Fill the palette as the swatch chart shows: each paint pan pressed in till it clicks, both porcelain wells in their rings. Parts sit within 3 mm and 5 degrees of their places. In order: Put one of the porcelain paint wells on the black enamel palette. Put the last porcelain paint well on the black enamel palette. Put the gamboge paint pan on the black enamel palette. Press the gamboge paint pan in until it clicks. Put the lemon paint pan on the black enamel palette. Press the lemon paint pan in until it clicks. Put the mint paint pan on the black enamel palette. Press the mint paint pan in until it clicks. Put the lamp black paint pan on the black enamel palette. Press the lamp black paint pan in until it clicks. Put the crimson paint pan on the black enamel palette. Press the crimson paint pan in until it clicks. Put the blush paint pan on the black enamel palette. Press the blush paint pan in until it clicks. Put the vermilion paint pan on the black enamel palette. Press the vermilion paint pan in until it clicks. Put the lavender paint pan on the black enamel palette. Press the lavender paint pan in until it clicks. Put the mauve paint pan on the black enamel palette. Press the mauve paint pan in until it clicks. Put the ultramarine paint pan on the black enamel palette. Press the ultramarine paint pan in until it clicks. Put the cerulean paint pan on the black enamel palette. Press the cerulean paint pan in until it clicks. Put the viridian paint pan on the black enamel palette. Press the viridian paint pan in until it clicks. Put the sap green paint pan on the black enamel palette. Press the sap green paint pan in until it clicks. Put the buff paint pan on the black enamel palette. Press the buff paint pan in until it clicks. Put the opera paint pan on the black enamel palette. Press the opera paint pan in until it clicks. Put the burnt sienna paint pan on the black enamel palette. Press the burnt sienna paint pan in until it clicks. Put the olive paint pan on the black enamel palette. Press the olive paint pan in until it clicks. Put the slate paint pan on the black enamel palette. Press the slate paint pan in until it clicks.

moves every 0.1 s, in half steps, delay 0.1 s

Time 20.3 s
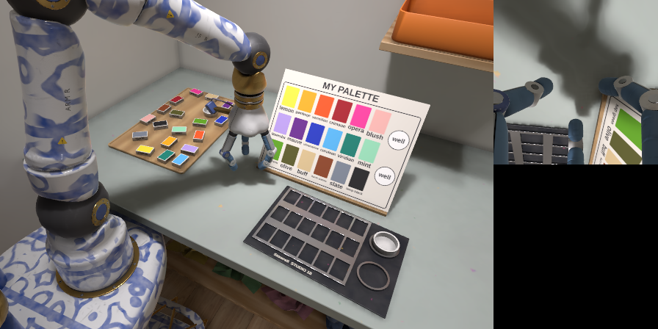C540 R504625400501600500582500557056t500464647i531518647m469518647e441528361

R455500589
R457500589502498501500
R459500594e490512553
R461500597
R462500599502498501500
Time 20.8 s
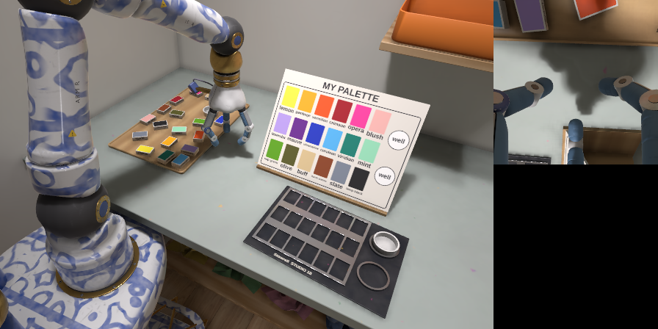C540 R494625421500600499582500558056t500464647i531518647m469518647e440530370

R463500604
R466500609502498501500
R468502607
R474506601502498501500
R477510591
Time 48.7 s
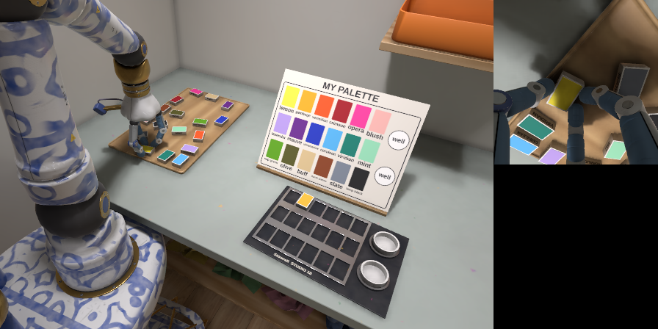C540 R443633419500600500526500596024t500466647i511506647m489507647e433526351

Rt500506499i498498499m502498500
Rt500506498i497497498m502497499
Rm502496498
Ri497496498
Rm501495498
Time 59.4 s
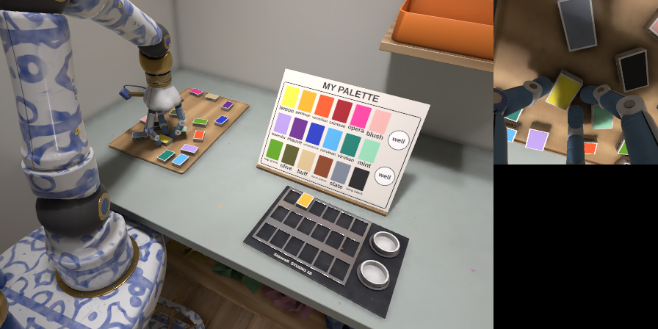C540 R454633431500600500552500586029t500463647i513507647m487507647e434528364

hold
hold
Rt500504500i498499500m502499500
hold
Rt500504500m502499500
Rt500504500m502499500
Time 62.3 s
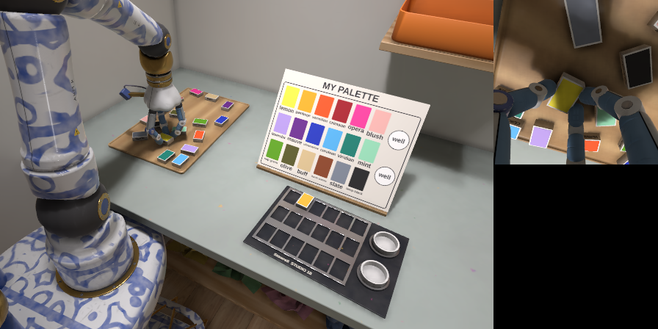C540 R454632430500600500552500586022t500468647i511506647m489506647e434528362

hold
hold
hold
Rt500496500i502501500m498501500
hold
hold
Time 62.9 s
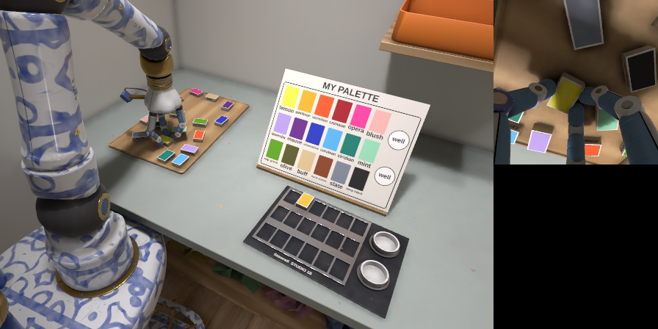C540 R454633430500600500552500586023t500467647i511506647m489507647e434528363

Rt500497500
Rt500498500
Rm499500500
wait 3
R500484500
R500470500500504500500i501501500
R501472498500520500500
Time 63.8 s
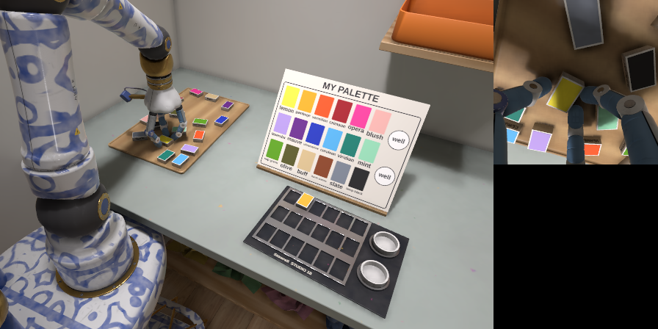C540 R454631430500600500552500585029t500463647i513507647m487507647e434528361

R501484496500538500500
R504490495500554500500
R504494493500562500500
R507496492500566500500
R507498490500568500500
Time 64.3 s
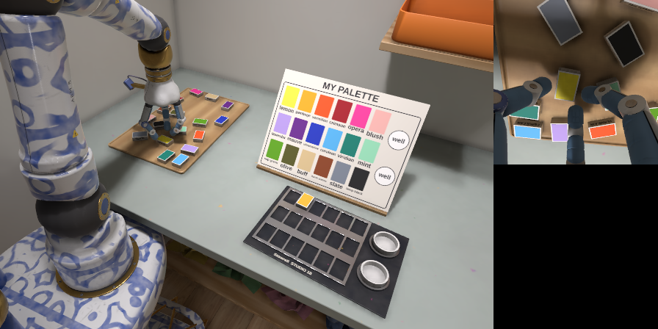C540 R455628429500600500579500561029t500463647i513508647m487507647e434527359

R505498489500568500500
R505500489500568500500
R505500489500566500500
R507502490502566501500
R505502491502568501500
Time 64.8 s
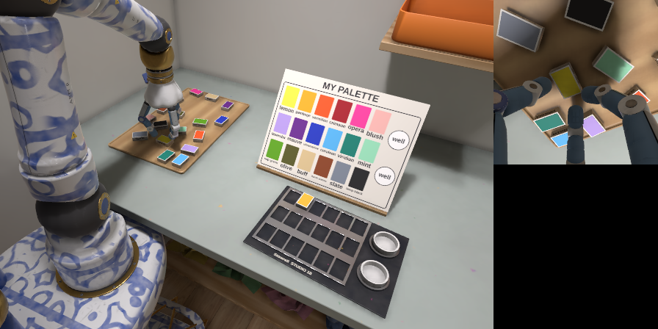C540 R456628426500600500600500504029t500463647i513508647m487507647e434527357

R504502493499566502500
R504502495499556502500
R503504497500544500500
R501502496500524500500
hold
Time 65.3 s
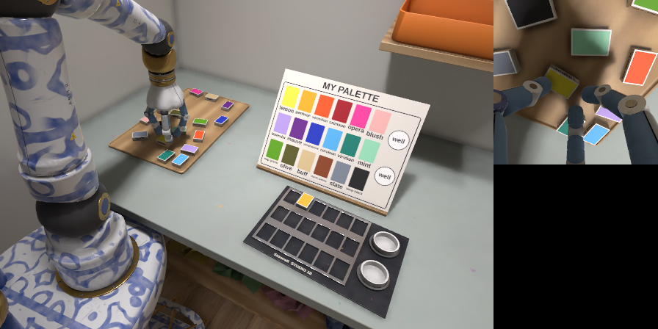C540 R457628424500600500587500450029t500463647i513508647m487507647e435527356

R500500500
hold
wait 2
Rt500488501i497498500m503498500
hold
Rt500489500
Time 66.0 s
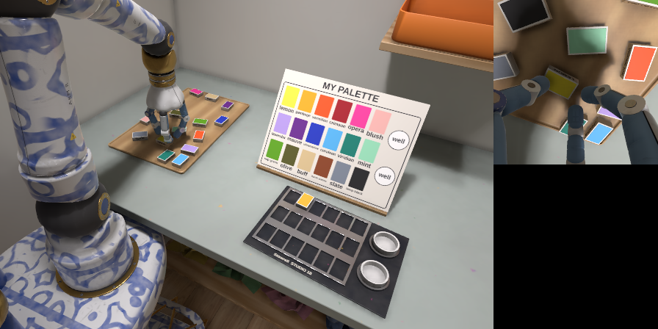C540 R457629424500600500586500449033t500454648i512507647m489506647e435527356

Rt500492499
hold
hold
hold
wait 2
R500504500
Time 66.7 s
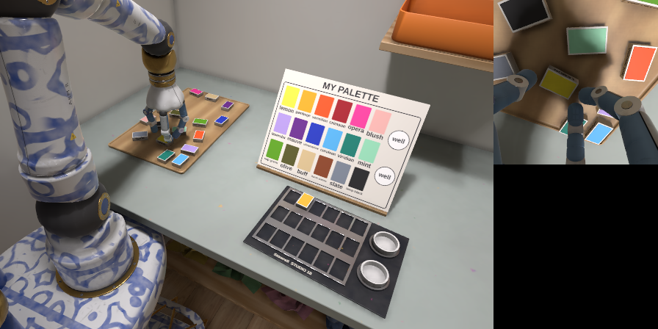C540 R457629424500600500586500449036t500446647i511506647m490506647e435527356

R501512498
R501520498
R500524500
R500518500
hold
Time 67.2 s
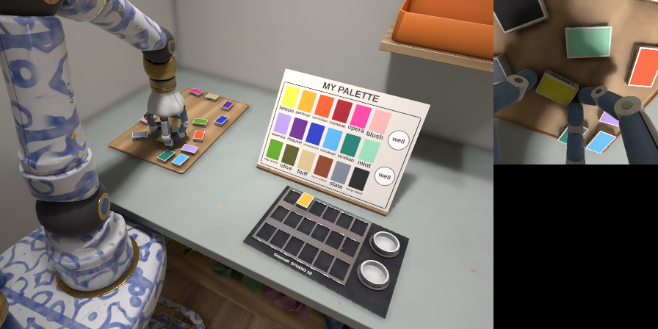C540 R457633424500600500586500449036t500446647i511506647m490506647e435527358

hold
hold
Rt500507500
hold
Rt500507500
Rt500506500
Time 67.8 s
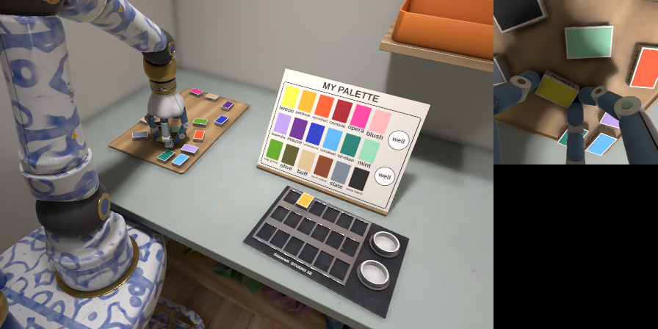C540 R457633424500600500586500449033t500451647i511506647m490506647e435527359

Rt500507500
Ri499499500
Rt500507499i499498499
Ri499496498m500498499
Rt500507499m500496499
Ri499495498
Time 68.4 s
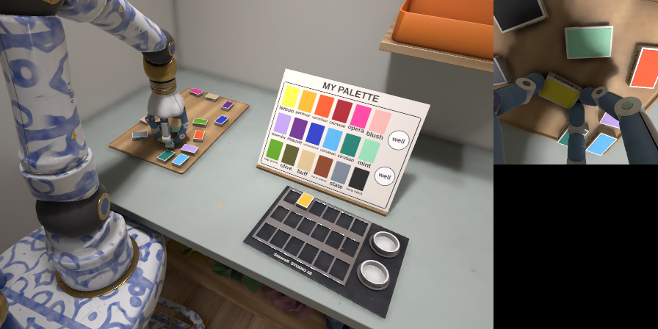C540 R457633424500600500586500449031t500455647i510507647m490507647e435527359

hold
hold
R500484500
R502470499500504500500
R514468488500516500500
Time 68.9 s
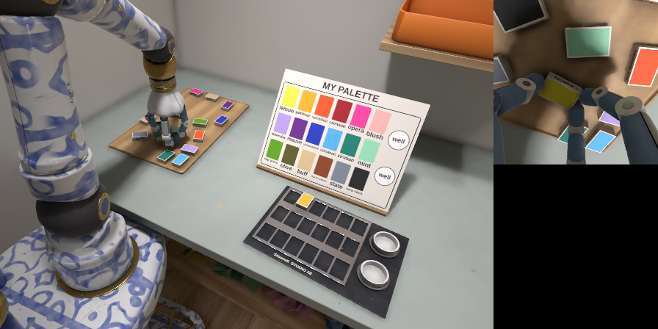C540 R458630424500600500586500449031t500455647i510507646m490507647e435527357

R532474478500530500500
R555480462500542500500
R571486450500550500500
R584492442500552500500
R592496436498552499500
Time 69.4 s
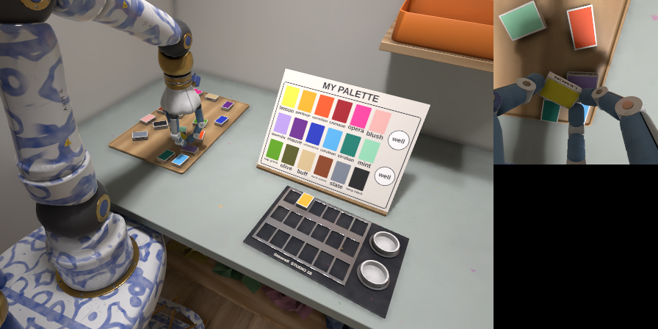C540 R472625413500600501561501421031t500455647i510507646m490507647e436526350

R595498434498552499500
R595500434499554498500
R595500432499554498500
R595500434498552499500
R595500434498552499500
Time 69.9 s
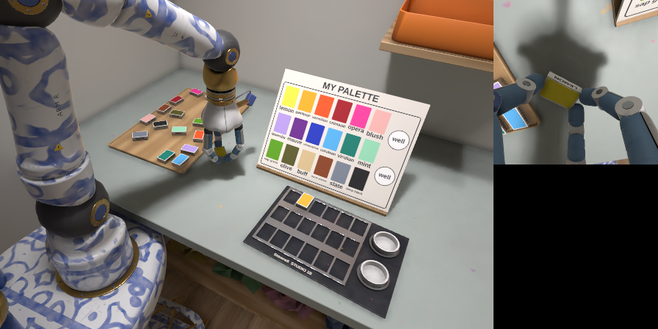C540 R497625396499600500517500401031t500455647i510507646m490507647e439527352

R595500434499552498500e524506538
R593500434499552498500e529510548
R592502438499552498500
R587508440499552498500
R576510448499552498500
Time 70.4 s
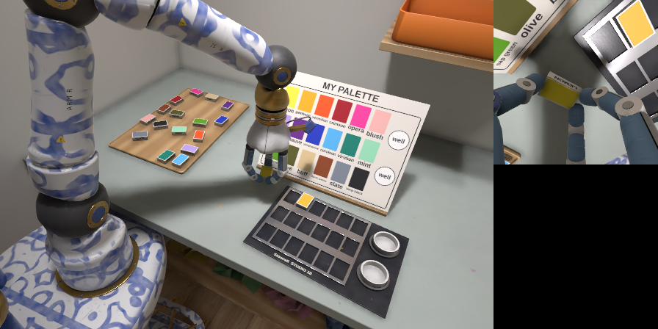C540 R519625381499600500473500404031t500455647i510507646m490507647e446529361

R558514461501544498500
R539514474501534498500
R520510487499520498500
hold
hold
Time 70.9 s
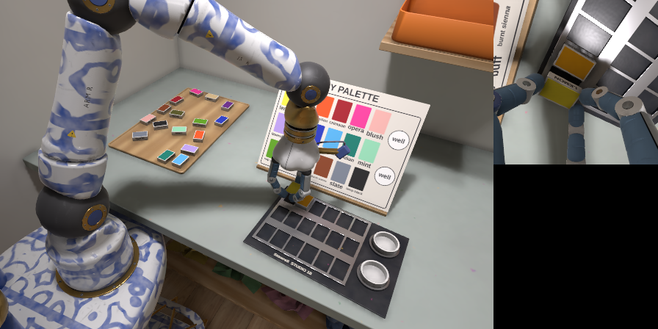C540 R530629373500600500445500416031t500455647i510507646m490507647e455533370

hold
hold
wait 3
R499506502
R499512502
R499516502
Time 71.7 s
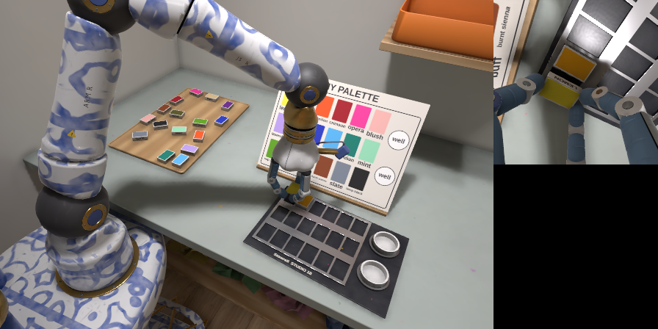C540 R530630373501600500446500416031t500455647i510507646m490507647e456533370

R500516500
R500512500
R500508500
R500504500
hold
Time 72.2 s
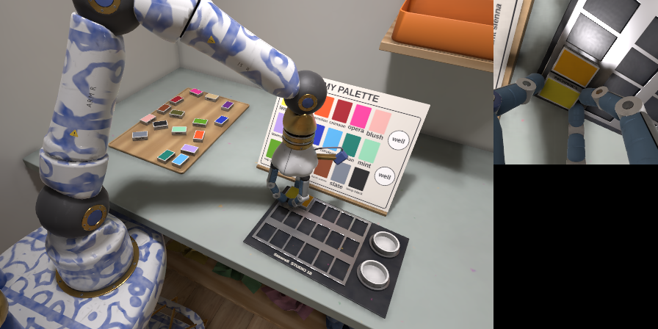C540 R530633373500600500445500416031t500455647i510507646m490507647e456534371

hold
Rt500493500i502501500m498501500
hold
Rt500493500
Rt500495500i502500500m497500500
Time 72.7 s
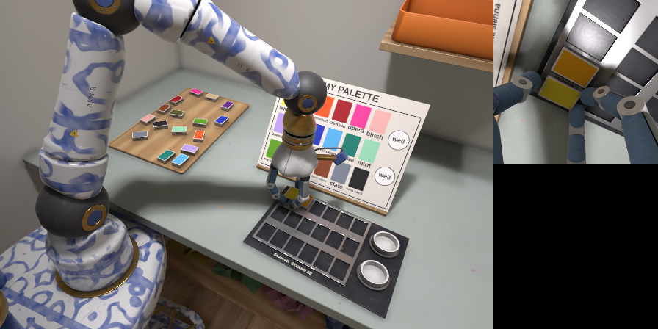C540 R530633373501600500446500416036t500449647i511508646m489508647e457534371

Rt500498500
Rm498499500
Rt500501500i501499500
Ri500498500m501498500
hold
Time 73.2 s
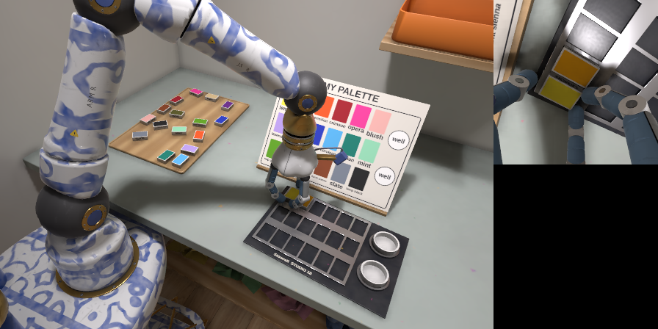C540 R530633373500600500446500416040t500447647i513508646m487508647e457534371

Ri499497500
Ri499498500m502499500
hold
Ri498499500
R498496499i498500499
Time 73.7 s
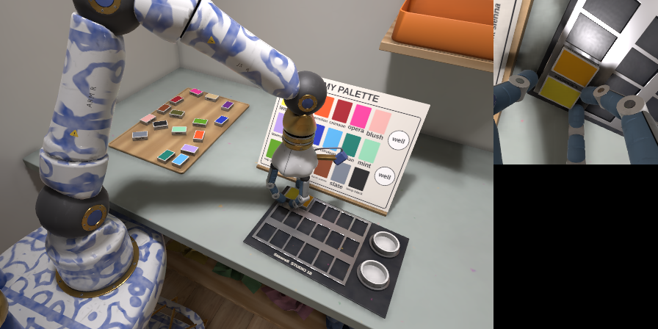C540 R530633373500600500446500416038t500447647i512508647m488508647e457534371

R497494497
Ri500500499m500500499
Rm499500500
Ri502500501
Rm498500500
hold
Ri501500500
R501494498
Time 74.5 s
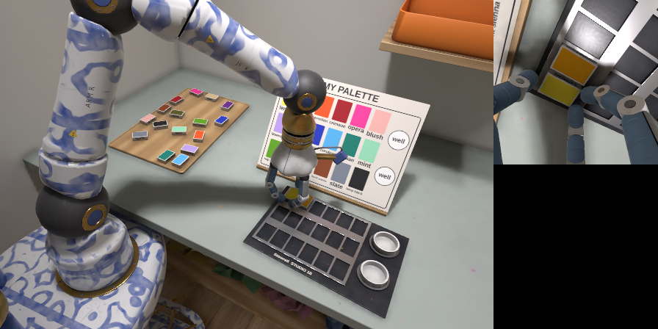C540 R529632373501600500446500416039t500447647i513508647m487507647e456534371

R499484496
R493478488497500503500
R486480477492500506500
R481488473489500507500
R482496476487500509500
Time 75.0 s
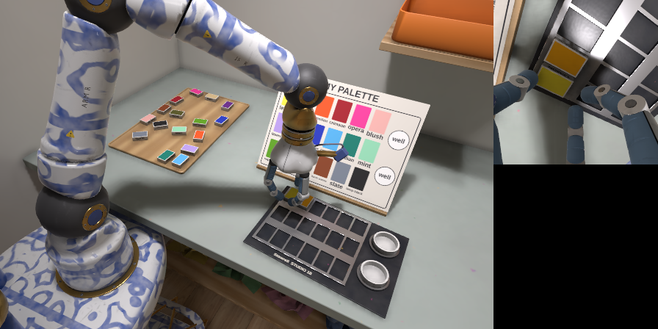C540 R528628370499600497446497416039t500447647i513508647m487507646e454533369

R488506484
R496516493
R499520498498500501500
R500518500
R500520500
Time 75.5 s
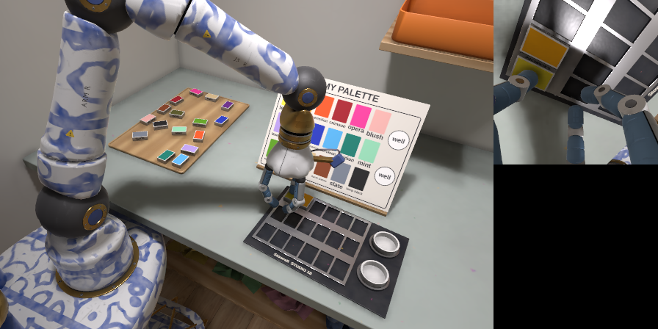C540 R525630366495600492446490416039t500447647i513508647m487507646e455533370

hold
Rt500498501
Rt500497502
R498514499494502505500t500498502
R498502499t500499501
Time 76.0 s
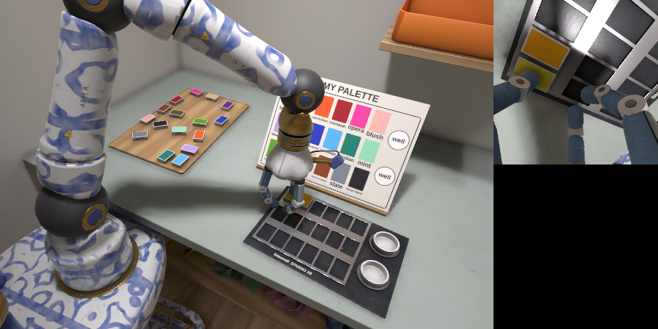C540 R525630367496600494446493416038t500449646i513508647m487507646e454533369

R500486500
R493478510495486503500
R480478523498468501500
R465484542500452500500
R451490559500442500500
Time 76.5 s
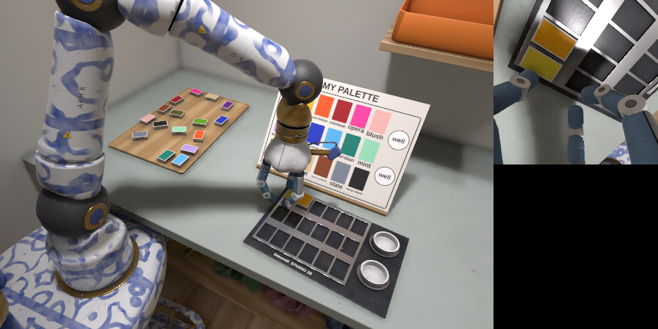C540 R523626370496600492459491409039t500448647i513508647m487507646e450530366

R441494572502438501500
R435498579502436501500
R432498582502436501500
R432498582504436501500
R434500582503438503500
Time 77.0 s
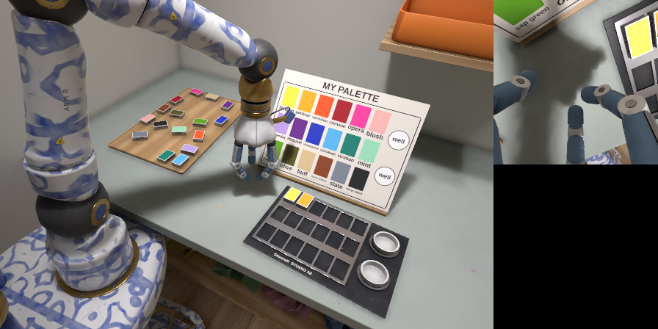C540 R508625387501600492509492401039t500448647i513508647m487507646e442528358

R431500584503436503500
R431500584503436503500
R432500582505436504500
R432500582503436503500
R434500582503436503500
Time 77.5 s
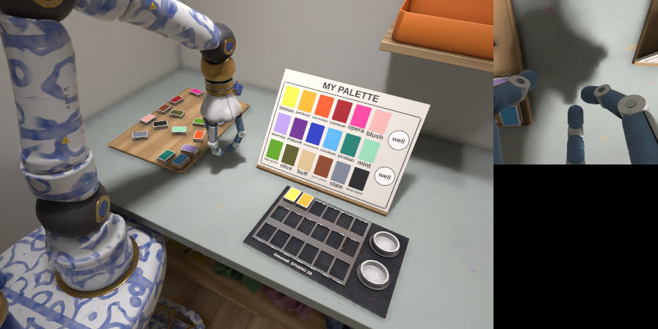C540 R489625411503600496567495426039t500448647i513508647m487507646e438527359

R434502582503438505500
R434502582503438505500
R437504577503436503500
R443508571503436503500
R456512556501444504500
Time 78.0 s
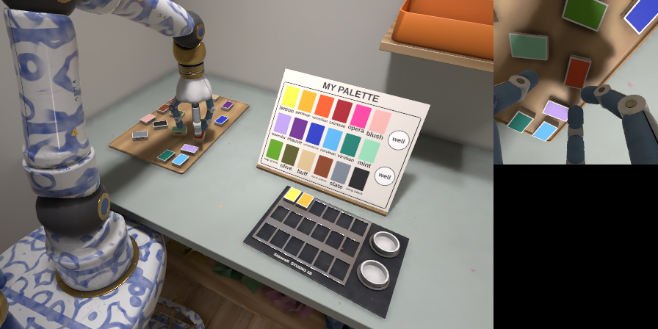C540 R472626432502600499597498476039t500448647i513508647m487507646e436529368

R470516537501456504500
R484512520501472502500
R493504508502488501500
R499500502
hold
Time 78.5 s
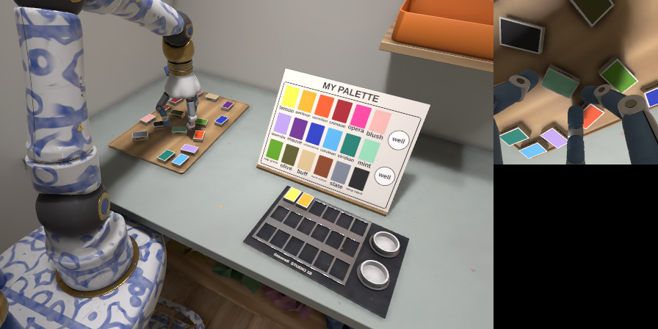C540 R466628439500600500600500504039t500448647i513508647m487507646e436530372

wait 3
R501500498
hold
hold
R501504498
R501512498
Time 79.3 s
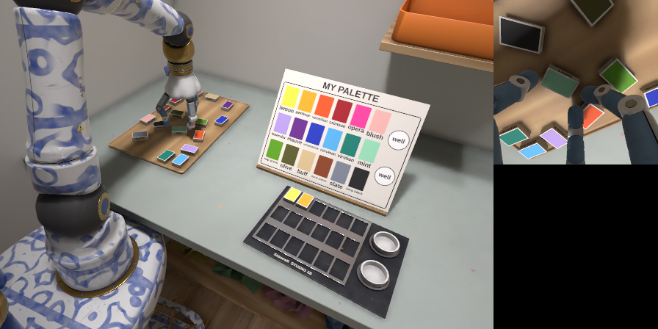C540 R466629439500600500600500504039t500448647i513508647m487507646e436530372

R501522498
R500526500
R500516500
R500506500
hold
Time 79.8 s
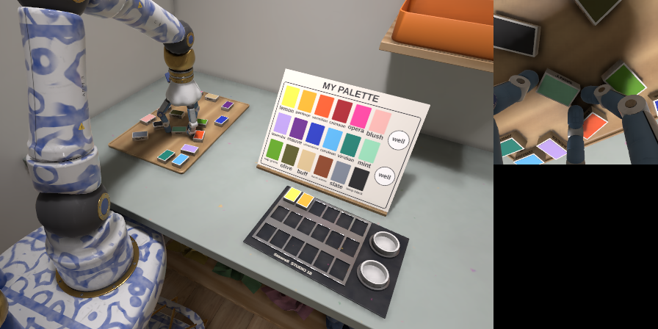C540 R466633439500600500600500504039t500448647i513508647m487507646e436531374

hold
Rt500506500i498499500m502499500
Rt500507500
Rt500507499
Rt500506499i498499500m502499500
Rt500507499
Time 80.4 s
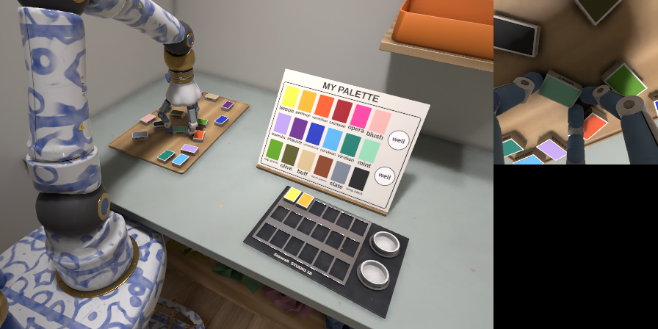C540 R466633439500600500600500503034t500454647i512507647m488507647e436531374

Rt500507499i499498500
Ri499497500m501497500
Rt500506499i499496499
Ri498495498m501495499
Rm502495498
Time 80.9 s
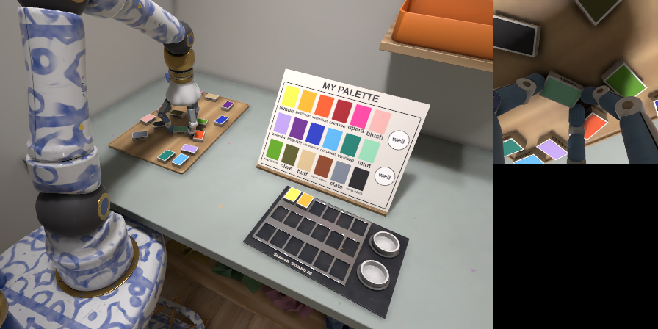C540 R466633439500600500600500503032t500455646i512508648m489508648e436531374

hold
hold
R500484500
R502470499500498500500
R514466488500494500500
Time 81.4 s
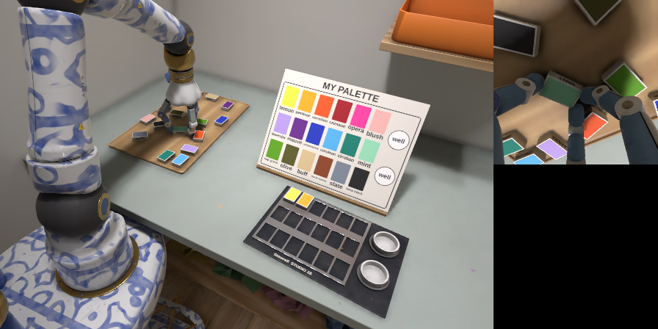C540 R466632439500600500600500504032t500455646i511507647m489507647e436531373

R528472475500488500500
R545480455500484500500
R559486441500480500500
R571492431501480498500
R578496427499480498500
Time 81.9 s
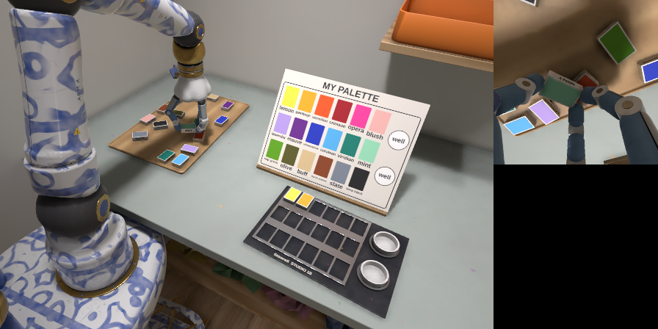C540 R475626430500600501599500515032t500455646i511507647m489507647e438529366

R579498423498480499500
R579498423498480499500
R577500423499478498500
R577500425499478498500
R579500423501480498500
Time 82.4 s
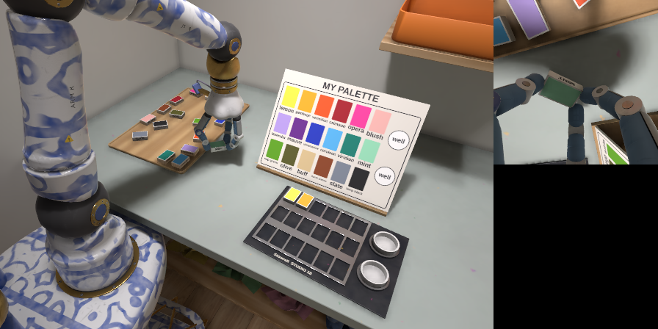C540 R497625408501600501593499536032t500455646i511507647m489507647e442528359

R579500425501480498500
R577500425499480498500
R577500423499480498500
R579500423499480498500
R579500425498478499500
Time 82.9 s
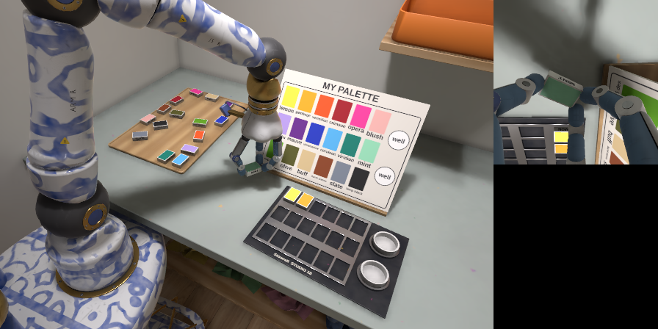C540 R518625388501600503585498552032t500455646i511507647m489507647e449529361

R579500423498478499500
R577500423501480498500
R578498421501480498500
R577500423501480498500
R579502423499478498500
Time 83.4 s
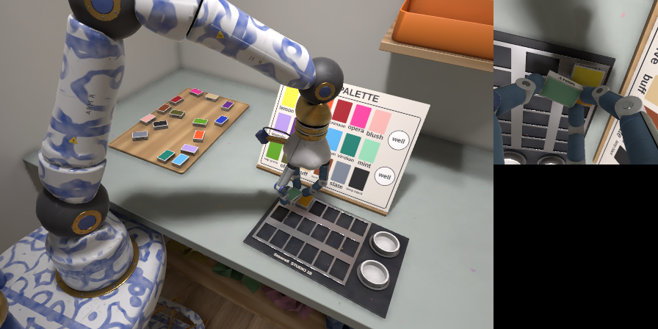C540 R539625368500600503574498568032t500455646i511507647m489507647e464535363

R576502427499478498500
R571506431501480498500e566536495
R561510441501480498500
R547514455501482498500
R532514470501488498500
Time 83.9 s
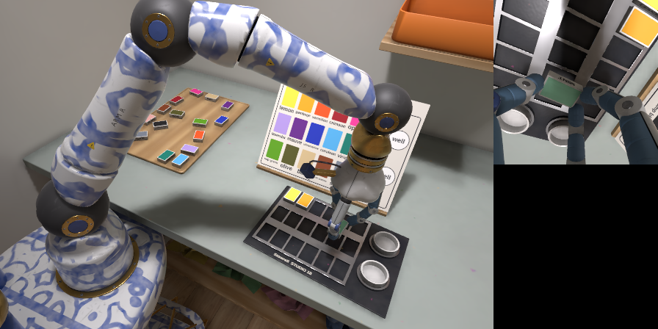C540 R557627350500600504559497580032t500455646i511507647m489507647e480543361

R517508486499494498500
hold
R498500499
R498500499500500500500
R500500500
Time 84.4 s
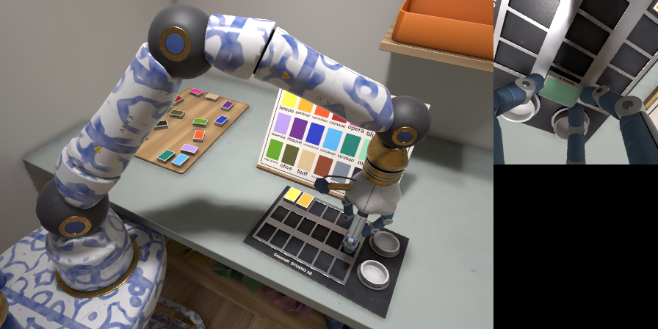C540 R560629348500600504556496583032t500455646i511507647m489507647e482545360

R502506501
R504514499
R502518501
R500516500
R500512500
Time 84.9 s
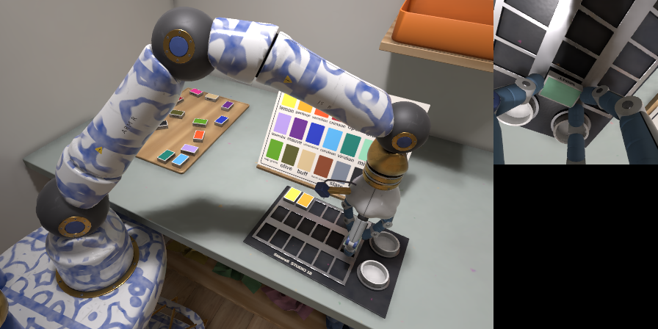C540 R560632348500600504556497583032t500455646i511507647m489507647e484546360

R500508500
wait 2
Rt500505499
hold
Rt500493500i500501500m500501500
hold
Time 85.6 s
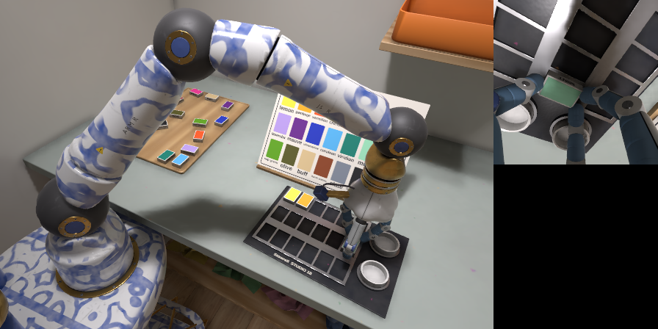C540 R560633348500600504556497583032t500454646i512507647m489507647e484546361

Rt500493500
Rt500493500
Rt500493500i500499500m500499500
Rt500498500m500498500
Rt500502500
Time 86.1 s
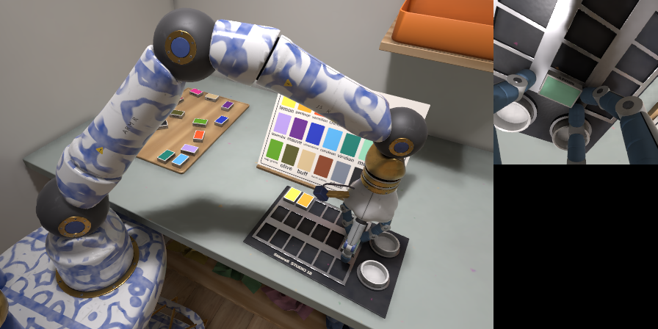C540 R560633348500600504556497583040t500443646i512507647m489508647e484546360

Rt500504500m500497500
Rt500503500
hold
Rm500499500
hold
Rm500500499
hold
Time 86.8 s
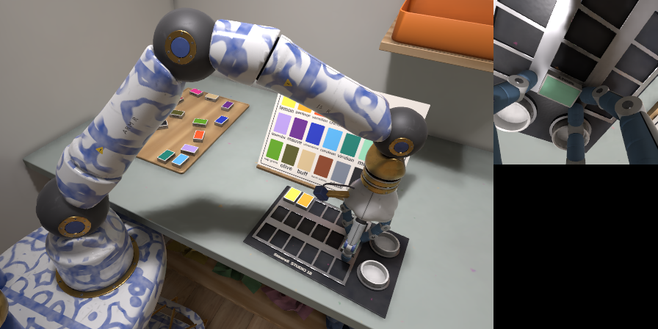C540 R560633348500600504556497583037t500447646i512507647m489507647e484546360

R500500500m500501499
R501496502t500501500m500501500
R503486503
R503478505
R507478517501498496500i501500499m499500500
